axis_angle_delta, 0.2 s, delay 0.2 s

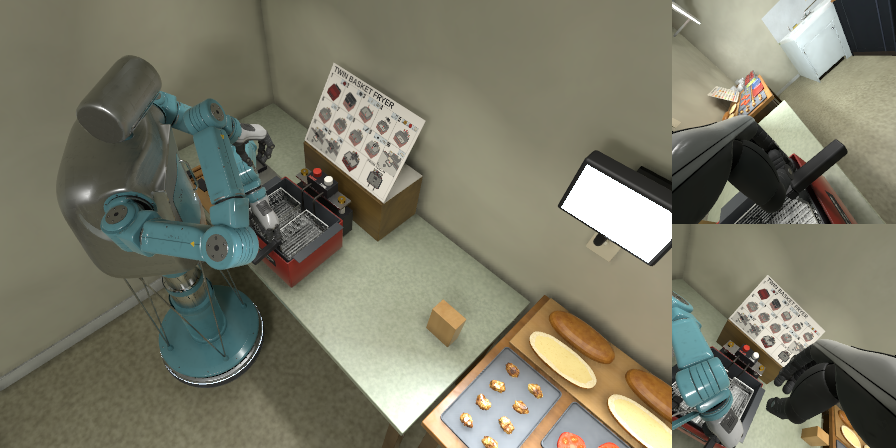R 362 -100 1332, 0 1 -100, 87 50 0, 18, tips 16 30 125, 22 63 125, 4 63 125. L 360 -130 1023, 1 -8 -100, -54 84 -7, 0, tips 22 -44 81, 17 -48 125, 6 -44 75. Base. Camera 425 -981 2139, 10 61 -78, 98 -17 -1

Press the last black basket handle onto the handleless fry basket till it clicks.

right position: 0.0 0.0 0.0; gripper: 1.8; thumb: 0.0 -0.1 0.0; index: 0.0 0.0 0.0; middle: 0.0 0.0 0.0
left position: 2.1 1.8 -1.7; rotation: -0.72 -0.69 0.00 10.8; thumb: 0.0 0.0 -0.1; index: 0.0 0.0 0.0; middle: 0.0 0.0 0.0
base: 0.0 0.0 0.0
